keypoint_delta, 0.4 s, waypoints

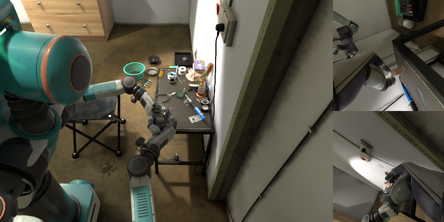R -24 570 535, -23 -6 97, 97 7 24, 40, tips 15 20 122, 24 75 123, 6 75 123, -9 31 78, -18 32 70. L -5 754 717, 92 38 2, -1 -3 100, 0, tips 16 -34 123, 15 -65 123, 7 -33 70, -8 -29 65, -17 -31 56. Camera 1223, 0 72 70, 100 0 0

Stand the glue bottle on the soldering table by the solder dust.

R500500500496500499504500501t500500500i499499499r500500499l500501500 L500500500500500506500500494t500505500i499494501m500500501r500500501l500500501
